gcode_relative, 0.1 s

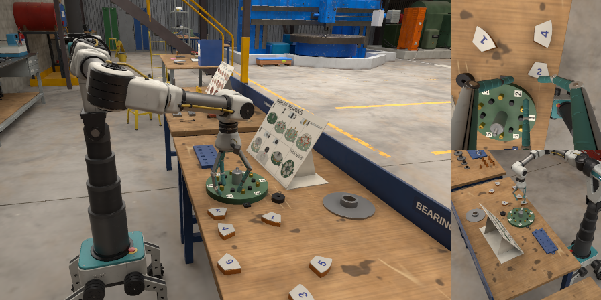R 426 -471 905, 1 0 -100, -88 48 -1, 62, tips 0 -38 199, 32 19 199, -32 19 200. Base. Camera 123 -1410 1434, 28 89 -37, 96 -29 1

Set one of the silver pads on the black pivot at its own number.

G91 G1 X-6.2 Y-3.5 Z-8.6 A0.2 B0.2 C-1.3 S62.1
